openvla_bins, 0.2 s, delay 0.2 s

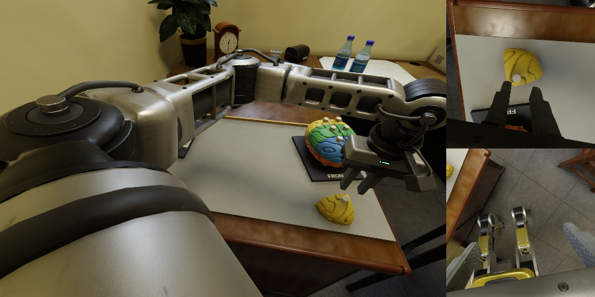R 307 136 46, 0 71 71, 58 57 -58, 110. L 292 84 423, 0 71 71, -94 -23 24, 26. Base. Head 54 45. Camera 1232, 0 -71 -71

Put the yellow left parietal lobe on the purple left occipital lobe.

128 128 128 128 128 128 255 130 139 139 128 127 127 59 128 128 128 128 128
